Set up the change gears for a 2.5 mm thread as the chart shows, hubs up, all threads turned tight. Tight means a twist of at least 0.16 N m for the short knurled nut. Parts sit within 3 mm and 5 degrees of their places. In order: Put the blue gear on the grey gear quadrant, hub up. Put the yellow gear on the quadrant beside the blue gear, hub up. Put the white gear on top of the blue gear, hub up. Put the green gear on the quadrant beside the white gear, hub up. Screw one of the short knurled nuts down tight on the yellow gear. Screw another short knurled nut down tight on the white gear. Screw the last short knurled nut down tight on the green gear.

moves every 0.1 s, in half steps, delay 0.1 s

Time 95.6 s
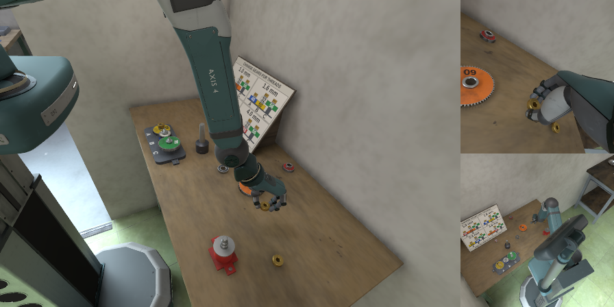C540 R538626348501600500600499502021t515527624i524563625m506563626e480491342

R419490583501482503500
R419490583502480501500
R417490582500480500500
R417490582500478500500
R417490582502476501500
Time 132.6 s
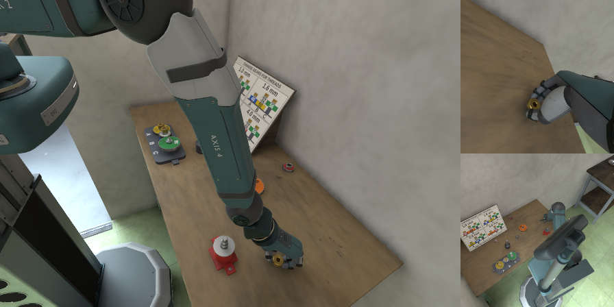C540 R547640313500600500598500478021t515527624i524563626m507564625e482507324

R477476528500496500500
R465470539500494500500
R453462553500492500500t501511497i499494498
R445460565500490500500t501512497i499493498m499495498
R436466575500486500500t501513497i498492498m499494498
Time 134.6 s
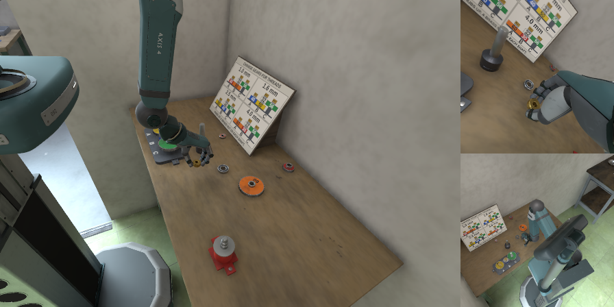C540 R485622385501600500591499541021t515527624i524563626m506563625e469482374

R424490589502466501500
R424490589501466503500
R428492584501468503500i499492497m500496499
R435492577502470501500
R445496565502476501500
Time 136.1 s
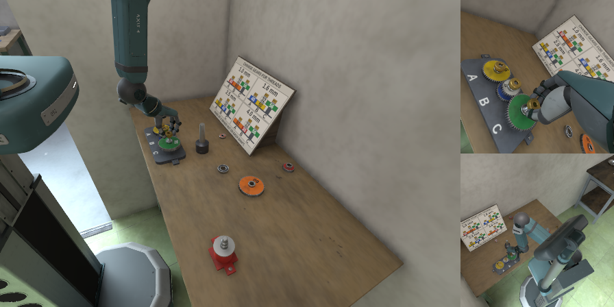C540 R456621419500600500562500578021t515527624i524562625m506564626e446480401

R498518499
hold
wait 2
R500502500t501510498i499494499m500496499
R502500504t500503500i500498500m500499500
R506500506t500499500i500501500m500501500
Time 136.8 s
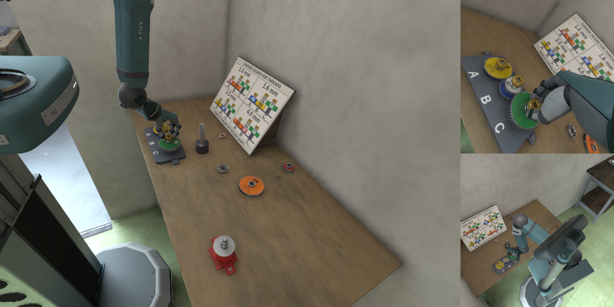C540 R456624419500600500562500578021t514527624i524562625m506564626e447484402

R508498510t500497500i500504500m500504500
R509498511t501497499i500506500m500506500
R507498512500498500500t501499499i500507500m500506500
R502498511t502502499
R497498512501496498500t502505499
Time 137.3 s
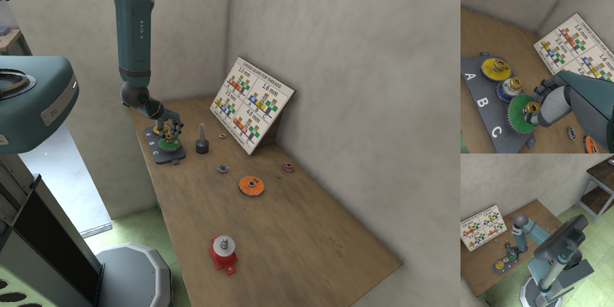C540 R457624421500600500562500578035t514518625i524567625m506569626e447483402

R496498514t503507499
R496500514500496500500t502508499
R500500514t502509499
R503500514t501510499
R506498513t500510499
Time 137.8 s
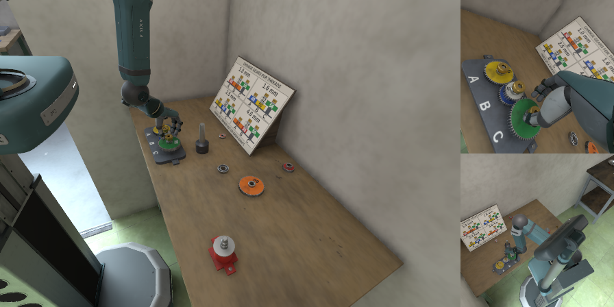C540 R456624423500600500560500580038t516517624i524570625m506571626e446483403

R507498514t499511499
R508500517501498498500t497511499
R509500515
R511500509500500500500t494508499
R511500505t494504499
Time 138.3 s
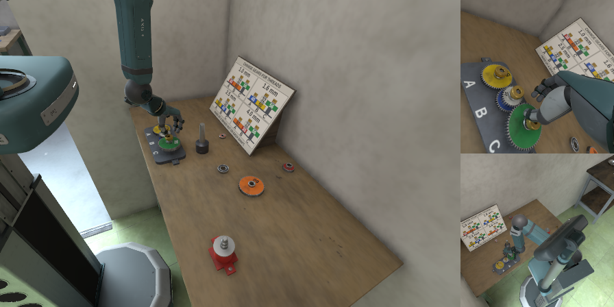C540 R457624427500600500559500581029t519526624i524570625m506571626e445483404

R512500503500502500500t493502499
R512498503t493499499
R512498501500502500500t493496500
R511500498500502500500t495494500
R511502495500502500500t496493501
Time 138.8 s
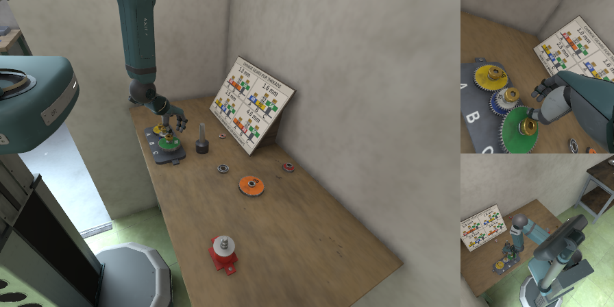C540 R460624428500600500561500580025t515530623i524570625m506571626e446483403

R510502492500502500500t496492501
R509502489500504500500t497491501
R508502488t497490501
R504502486500502500500t498489501
R501502484500502500500t498489502
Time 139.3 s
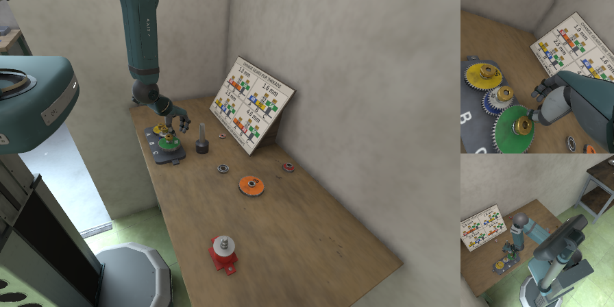C540 R463624427500600501563499578028t513528623i524570625m506571626e448483402

R499502483t499488502
R498502482499502502500t500487502
R498502482499504502500t501486501
R492502483t503486501
R489502483t505486501
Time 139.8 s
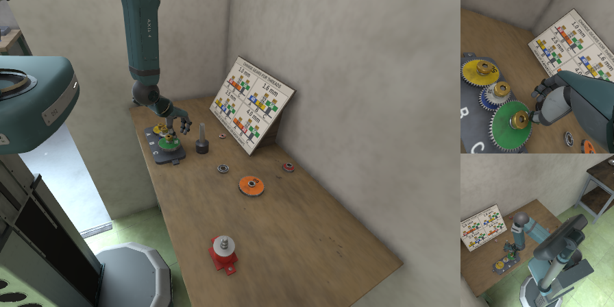C540 R464623424500600500565500576030t510525624i524570625m506571626e449483400

R488502485t507488501
R490502486t509491501
R489502488t511496501
R491500492500500500500t511501501
R491500496t509505501
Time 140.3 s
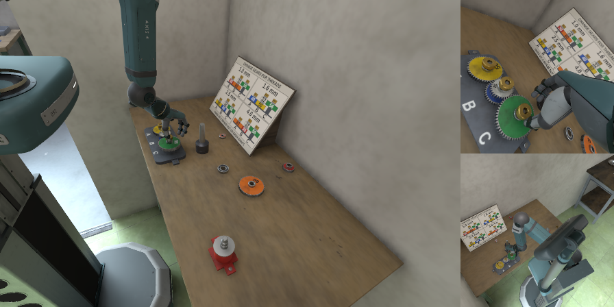C540 R461624421500600500565500576044t512511625i524570625m506571626e449483401

R489500498500498500500t506508500
R488500499500498500500t505509500
R488500499500498500500t504510499
R491500503500498500500t502511499
R491500506500496500500t500511499
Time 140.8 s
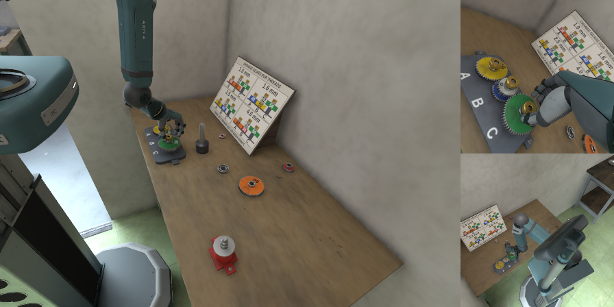C540 R458624420500600500563500577040t519515625i524570625m506571626e448483401

R493500510t500510499
R492500512501496498500t500511499
R494498513t500511499
R497498512500498500500t499511498
R500500514500498500500t499511498
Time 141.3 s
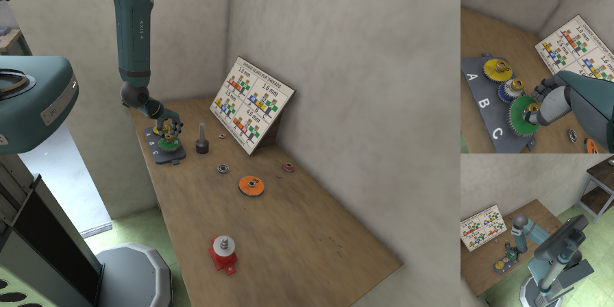C540 R456624422500600500561500579035t518520625i524570625m506571626e446484403

R503500517t498510498
R503498517t497510498
R505498518501498498500t496510498
R506500516t495510498
R508500513t494508498
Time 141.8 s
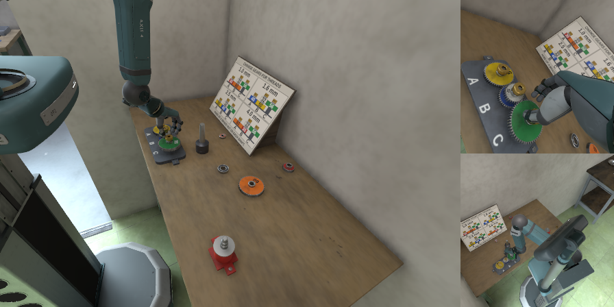C540 R456624425500600500560500580032t519523625i524570625m506571626e445483404

R511498509500500500500t493505498
R512498508t492502499
R512500508t491500499
R511500505500502500500t491498500
R512500501t493495500
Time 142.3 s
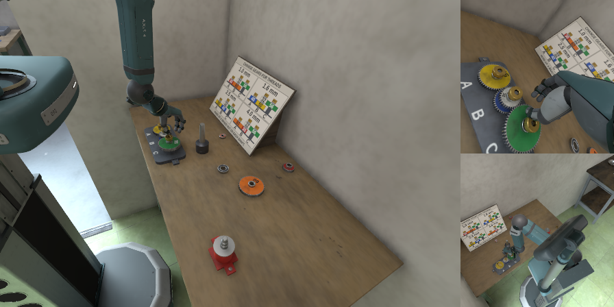C540 R458624427500600500560500580025t517531623i524570625m506571626e445483404

R511500498500502500500t494493501
R511500495500502500500t495492501
R511500495500502500500t496491502
R510502492500502500500t497490502
R507502490500504500500t498489501
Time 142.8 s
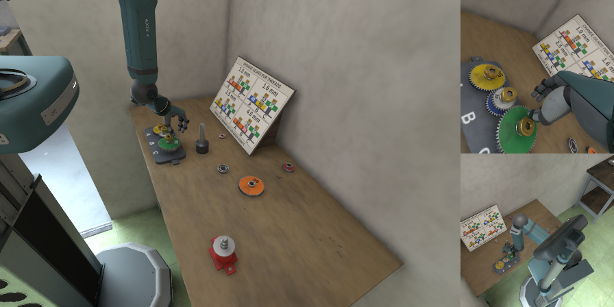C540 R461624428500600500561499579027t512529623i524570625m506571626e447483402

R504502486t499490501
R503502485499502502500t500489501
R502502482499504502500t500488501
R500502481
R498502482500502500500t501486501
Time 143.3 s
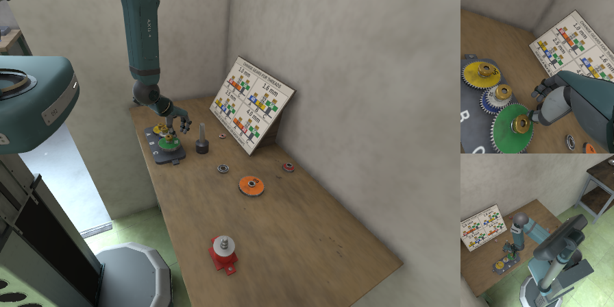C540 R464624426500600500564500577029t513527623i524570625m506571626e448483401

R492504483t502486502
R490504482t504486502
R490504482t506486502
R489502483500502500500t508488501
R489502488t510494501
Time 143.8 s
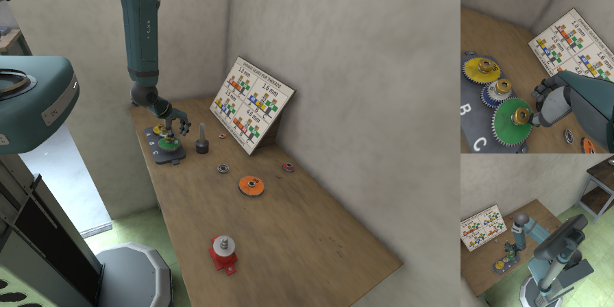C540 R463624422500600500564500576038t509518625i524570625m506571626e449483400

R489502491500500500500t511499500
R490500493t510503500
R491500496t508506500
R491500496500500500500t505509500
R490500501500498500500t503510500
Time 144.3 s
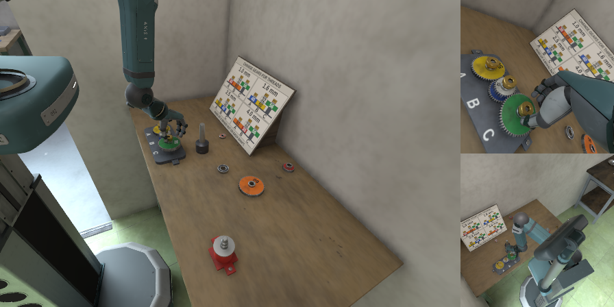C540 R460624420500600500564500577044t518511625i524570625m506571626e449484401

R489500505500496500500t502511499
R488500507t501511499
R491500506500498500500t500511499
R493498507500498500500t499511498
R496498507t499511498
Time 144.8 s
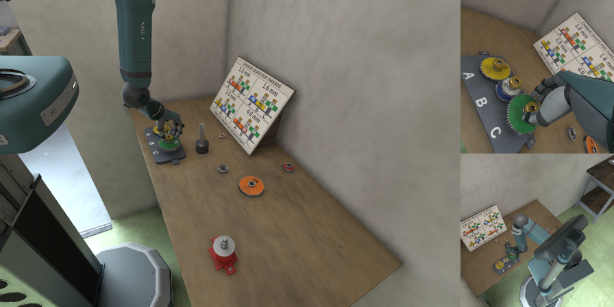C540 R457624421500600500562500578037t518518625i524570625m506571626e448484402

Rt500511498
Rt500511498
hold
R504498505501500498500
R502498508501498498500t500511498
R501498513t499512498
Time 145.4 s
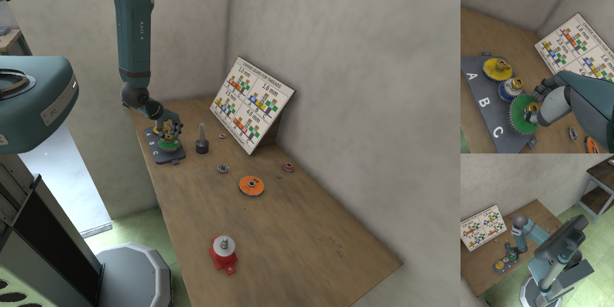C540 R456624421500600500562500579035t516520625i524570625m506571626e447484403

R501498517500498500500
R502498518500498500500
R502498518501496498500t499513498
R505498518t498513498
R508498517
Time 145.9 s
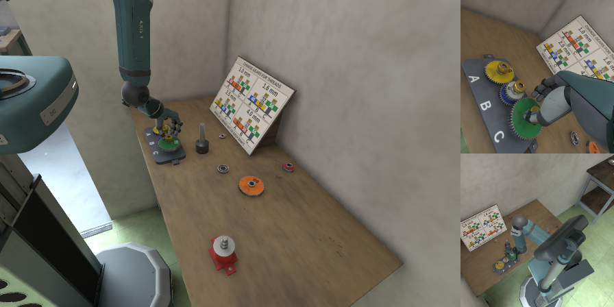C540 R455624423500600500560500580034t518521625i524570625m506571626e446484404

R510500514t495511498
R510500514t493508498
R509500511t492503499
R509498508500500500500t491500499
R509500504500502500500t493496500
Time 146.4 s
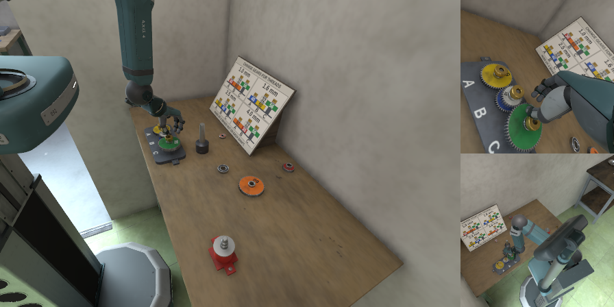C540 R457624427500600500559500580023t517533623i524570625m506571626e445484404

R511500502t494494500
R512500500500502500500t495492501
R513500499500502500500t496491501
R512502496500502500500t496490501
R510502492500502500500t497490501
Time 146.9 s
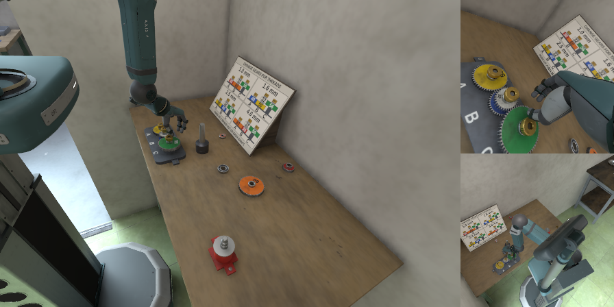C540 R460624428500600500561500579026t514530623i524570625m506571626e446483403

R507502490500504500500t498489501
R506502487t498489502
R506502487500504500500t498488502
R503502485t498487502
R499502483499502502500t499487501
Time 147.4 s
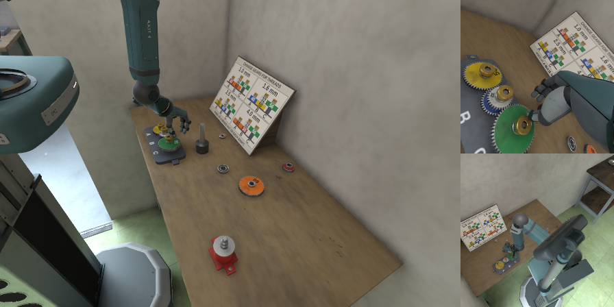C540 R463624427500600501563499578029t513527623i524570625m506571626e448483402

R496504481499502502500t500487501
R496504481t501486501
R494502480500502500500t503486502
R493502481t505485502
R491502485t507487502
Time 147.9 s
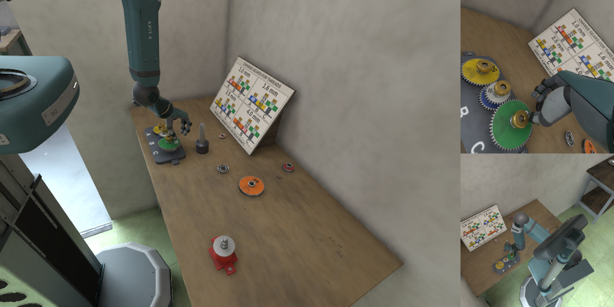C540 R464624424500600500565499576032t510523624i524570625m506571626e449483401

R490502486t508491501
R489502488t510496500
R491500489t510500500
R492500490t509504500
R492500494500500500500t506507500
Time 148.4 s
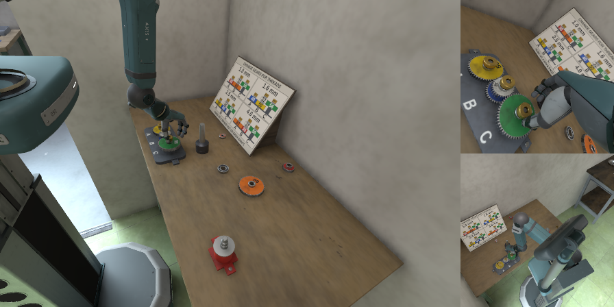C540 R461625421500600500565500576045t515510625i524570625m506571626e449484401

R489500498500498500500t504509500
R489500502t501510499
R489500502500498500500t501510499
R489500502500498500500t500510499
R491500503500496500500t501510499
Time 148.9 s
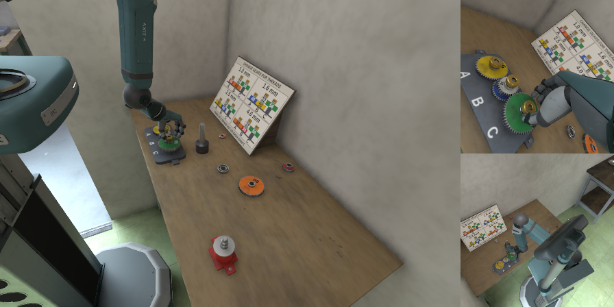C540 R459625420500600500564500577039t517517625i524570625m506571626e449484402

R493500507t501510499
R493500510500496500500t501509499
R494500513t501509499
R495498516500496500500t501509498
R496498514t501510498
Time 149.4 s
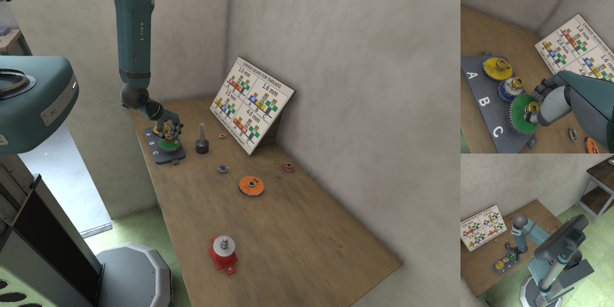C540 R456625421500600500561500579035t516520625i524570625m506571626e447484403

R497500515
R502500516500498500500
R505498515t499508499
R505498515501498498500
R505500515t496507499
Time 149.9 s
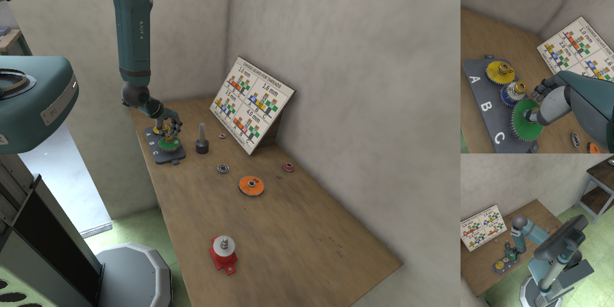C540 R455625424500600500559500580032t519524624i524570625m506571626e445484404

R506500513
R507500512498496499500t496501499
R508498510498494496500t496500499
R509498508496492495500t495498500
R512500508496492495500t494498500
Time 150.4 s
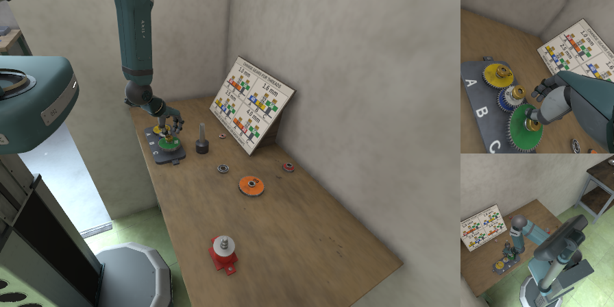C540 R457625427501600499557500582028t518527623i524570625m506571626e445484404

R512500508496492495500t493498500
R511500505497492493500t491499500
R512500501497492493500t490499500
R514500497497492493500t487500499
R515502496497492493500t484501499
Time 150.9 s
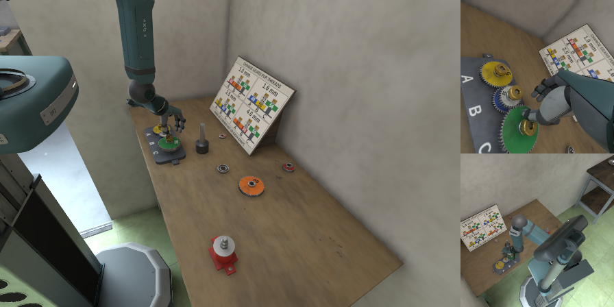C540 R459625428506600497552500585033t523522624i524570625m506571626e445484404

R513502494497492493500t483500499
R507504490496492495500t482496499
R499502490496492495500t490494500
R497500491497492493500t495495500
R499500490497492493500t505498501
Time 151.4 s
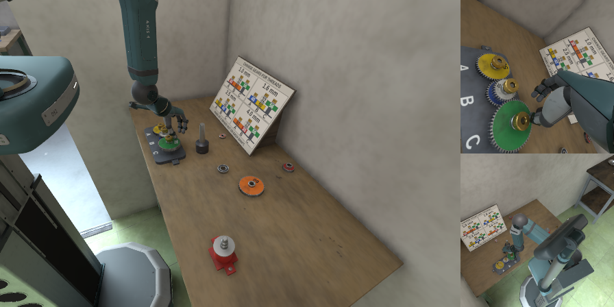C540 R462625426511599494547500588031t506524623i524570625m506571626e447484403

R503500488496492495500t510499501
R499500487496494495500t510500501
R493500488499494494500t508500501
R491500489499492494500t507499501
R489502488496492495500t508496501
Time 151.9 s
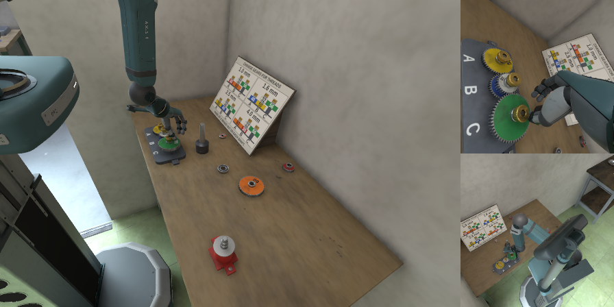C540 R462625424517598493541499591030t511526623i524570625m506571626e447484403

R487502487496492495500t509494501
R486502486498494496500t510491502
R484502485498494496500t511489502
R480502482498492496500t512486503
R479504481498492496500t514483503
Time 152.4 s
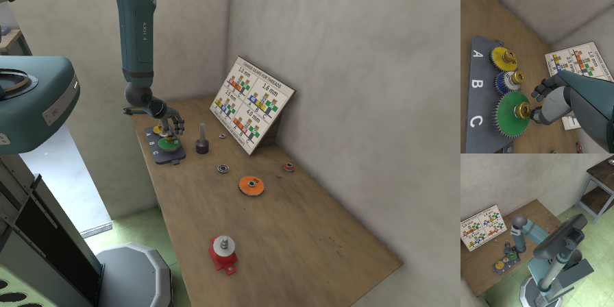C540 R461625423522597493534499594024t510532622i524570625m506571626e446485404

R480504480498494496500t516481503
R497498498500500500500t519479503
Rt521477503
Rt522478502
Rt523481500
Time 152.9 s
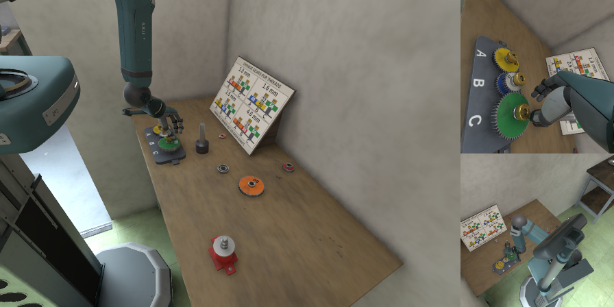C540 R461624424525597494530498595029t509526624i524570625m506571626e446485404

Rt524481500
Rt525481500
R491502485t526482500
R497502483502512508500t527482500
R505502482505524515500
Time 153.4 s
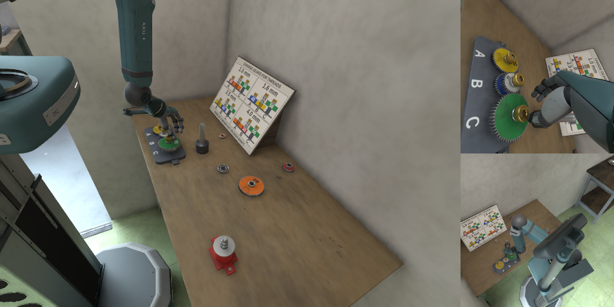C540 R461624425525597494530498595032t510523624i524570625m506571626e445485404

R510504481507530519500t528483499
R513504480507532519500
R513506480507534519500t526484499
R514508483508534520500
R514508483508534517500t523486499
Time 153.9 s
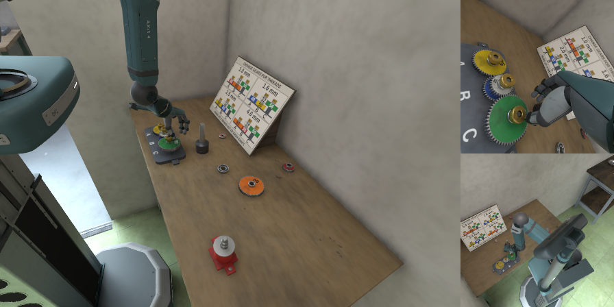C540 R464624424510599495552499585035t516520624i524570625m506571626e448483402

R515508484508532517500t521487499
R510508488507526512500t519489499
R504506491t517491500
R499506490502506501500t515493500
R498506492t514494500
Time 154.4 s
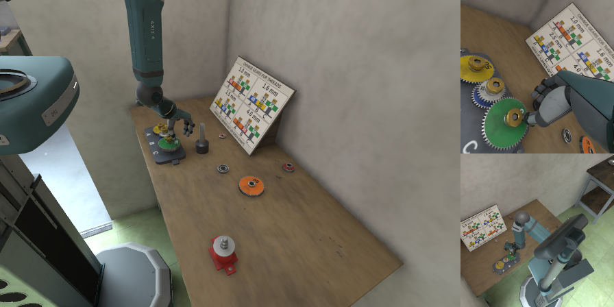C540 R467624423500600499566501575039t520516625i524570625m506571626e451483399

Rt513495500
Rt512496500
Rt511496500
R501504488t509497500
R503502485500504500500t508497500
R503502485t506497500
Rt504497500
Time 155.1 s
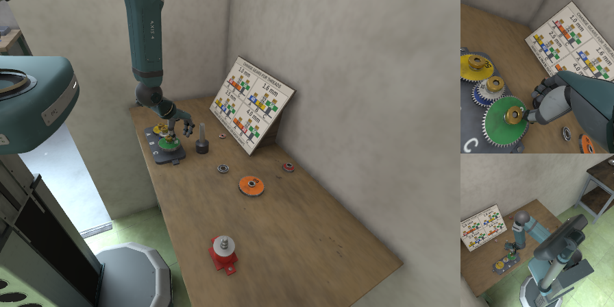C540 R467624422499600499567501574035t523520625i524570625m506571626e451483399

Rt502497500
R500502493t500496500
Rt499496500
Rt497496500
R499500497500500500500t496498500
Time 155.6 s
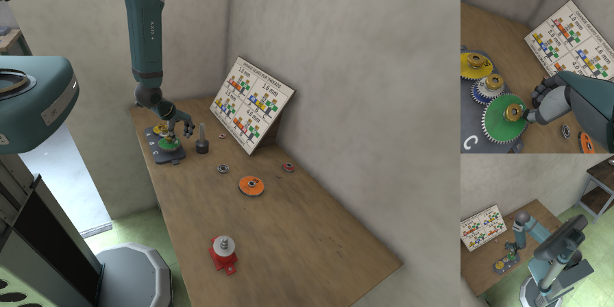C540 R467624420499600499568501574036t524519625i524570625m506571626e452483398

R494500498498492496500t493501500
R484502499493480488500t493504499
R474502492491470485500t495505499
R468502486489468483500
R467500488490472486500t499502500
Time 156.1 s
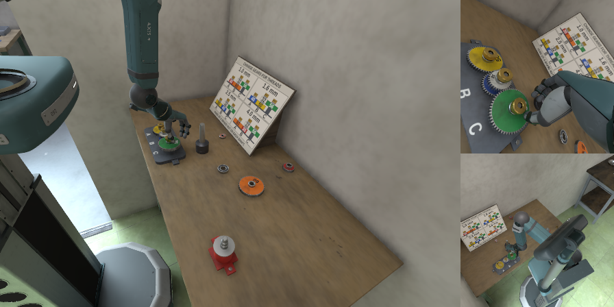C540 R464625419508600495556500583033t516522624i524570625m506571626e451484400

R471500493493476488500
R475500498497480491500
R476500501496482492500
R480502501496480492500
R485502505496480488500
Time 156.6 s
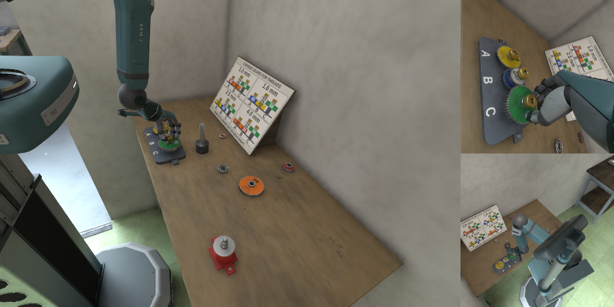C540 R457625417519598492538501592032t515523624i524570625m506571626e448485403

R488504504496480488500
R489504505496480488500
R492504504497484491500
R496502502
hold
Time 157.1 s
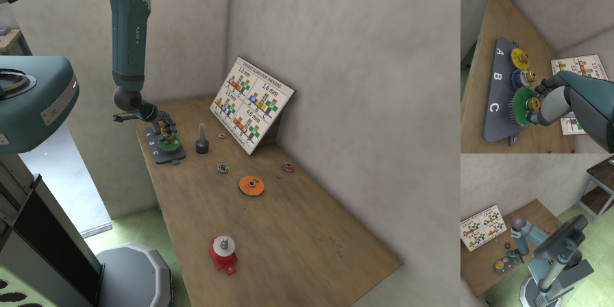C540 R455626418530595492523501597032t515523624i524570625m506571626e445487406

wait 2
Rt500502500i500498500m500497499
Rt500508500i500492500m501492499
Rt501510498i499496499m500495498
R500498500t500503500i500497500m500497500
Rt500508498i499495499m500496499
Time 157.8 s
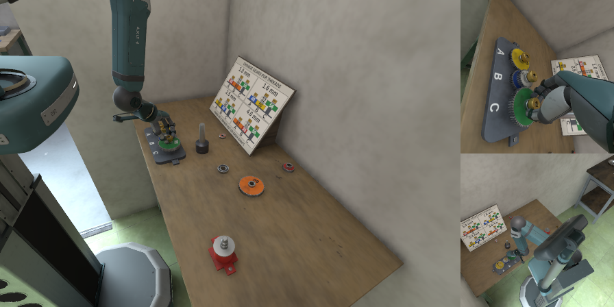C540 R455626418530595492523501597023t515528624i524566625m506566625e445487406

R502498501502502501500t502523492i498487496m500489496
R503500499504512508500t504537483i497481493m499482492
R504498501506522516500t505538482i497480493m499482492
R504498501506528520500t505538482i497480493m499481492
R506498499508530520500
R507498497510530518500
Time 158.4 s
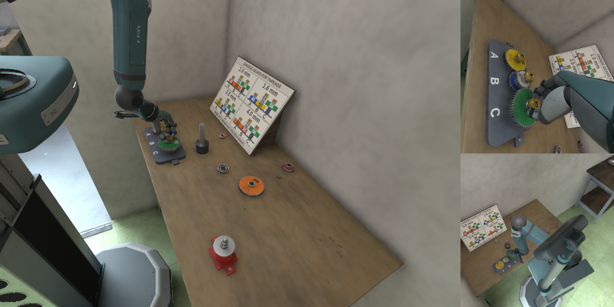C540 R455626419520598492535500594019t513530624i523563625m507564624e446486405

R507498497510530518500t509539481m498481491
R508498496510532518500
R508498496512532518500
R508498496513532516500
R508498496513530516500t514538481
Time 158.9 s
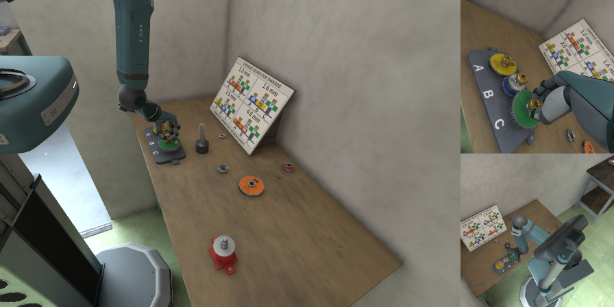C540 R455626419503600499558500581018t509530623i524562625m506564624e448485403

R506498494513530516500
R507498493514532514500
R507500493517532514500
R506500494516530513500t516537481
R505500496511520509500
